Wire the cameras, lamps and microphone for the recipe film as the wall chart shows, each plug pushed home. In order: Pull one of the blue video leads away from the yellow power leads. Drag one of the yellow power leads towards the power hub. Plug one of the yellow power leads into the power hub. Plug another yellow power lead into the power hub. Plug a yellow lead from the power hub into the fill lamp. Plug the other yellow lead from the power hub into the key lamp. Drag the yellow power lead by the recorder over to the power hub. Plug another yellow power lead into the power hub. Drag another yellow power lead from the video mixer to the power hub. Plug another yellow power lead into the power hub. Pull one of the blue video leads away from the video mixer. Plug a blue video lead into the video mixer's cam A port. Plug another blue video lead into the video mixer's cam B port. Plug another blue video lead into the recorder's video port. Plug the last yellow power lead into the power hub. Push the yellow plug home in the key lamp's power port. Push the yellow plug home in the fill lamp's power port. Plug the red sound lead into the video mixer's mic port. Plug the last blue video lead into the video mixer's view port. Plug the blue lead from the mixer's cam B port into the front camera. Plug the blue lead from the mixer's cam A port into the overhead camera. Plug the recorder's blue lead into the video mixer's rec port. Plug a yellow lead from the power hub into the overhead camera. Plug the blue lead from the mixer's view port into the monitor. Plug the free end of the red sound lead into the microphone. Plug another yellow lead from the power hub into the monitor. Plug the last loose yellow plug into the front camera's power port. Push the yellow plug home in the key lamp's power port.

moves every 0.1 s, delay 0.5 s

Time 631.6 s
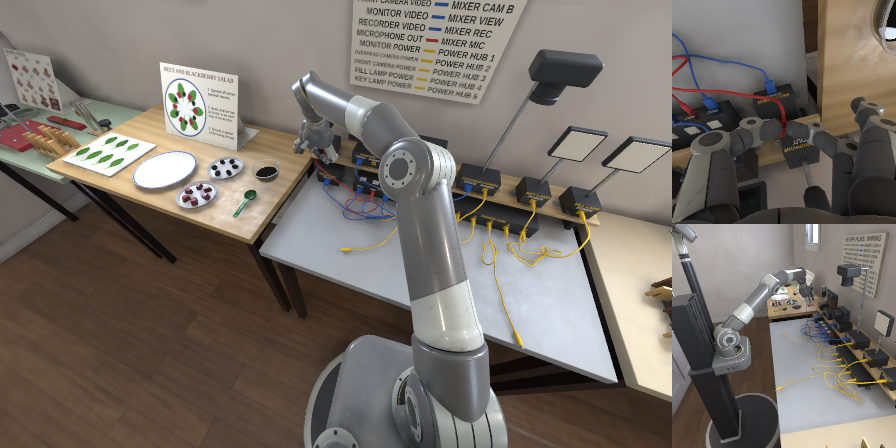C552 R486638442501594534418481554004t500485659i530596676m500512661r470595676e536569334 E516552

R499507500t500521484i500498501m500469476r500498501
Rt500518487i500495502m500473481r500495502
Rt500515489i500492503m500478485r500492503
Rt500512492m500483490r500494503
Rt500511492i500499500r500499501
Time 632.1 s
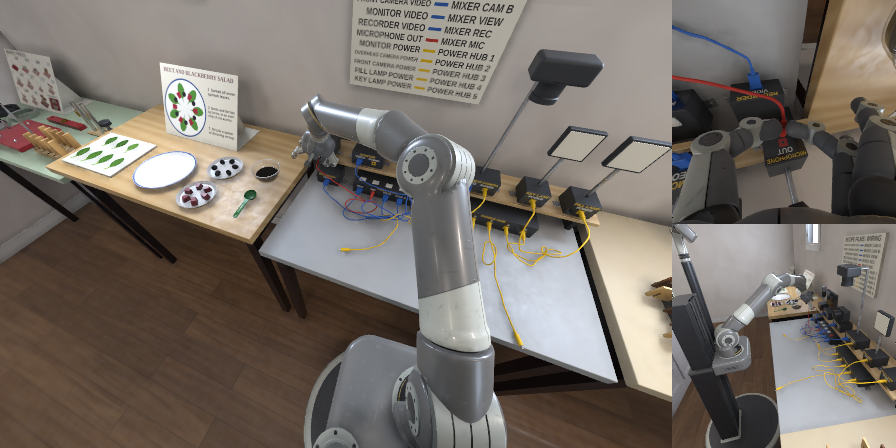C552 R484646447492588546411473537004t500485659i530596676m500512661r470595676e543568334 E516552

R501500501i500503499r500503499
R502499503501499499500
R503499506502499499500i500504499r500504498
R504499508503499499500
R505499509503499499500
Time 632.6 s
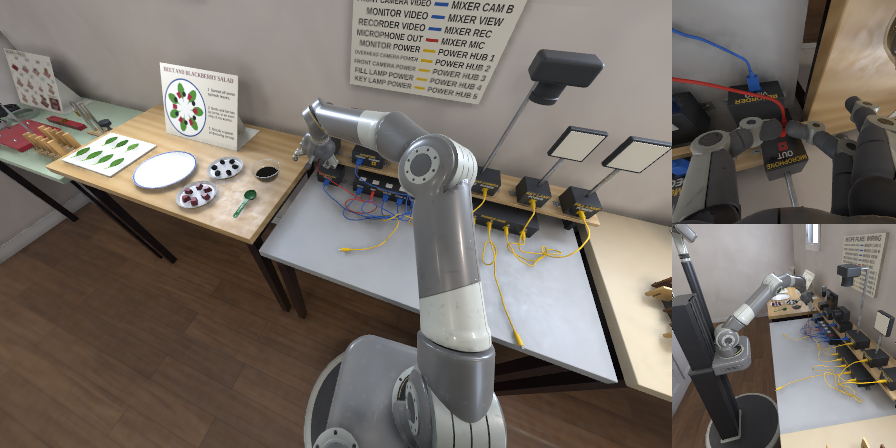C552 R484647447491588547411472536004t500485659i530589678m500512661r470589678e544568334 E516552

R504499510502499499500
R503499509501499499500
R502500506
R501501504
R501502504
